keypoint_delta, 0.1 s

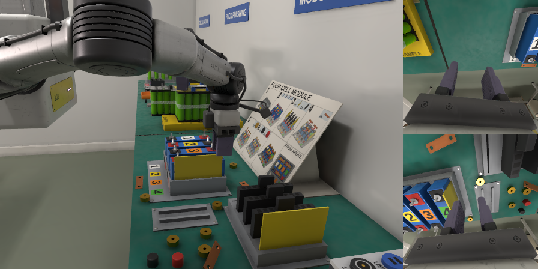R 56 258 671, -1 100 0, 20 1 -98, 28. L -70 175 1105, 0 100 0, -6 0 -100, 46. Base. Camera 1164, 1 32 95, 100 -2 0

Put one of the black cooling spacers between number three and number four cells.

R545502466501500501501500501 L500500500 B500500500
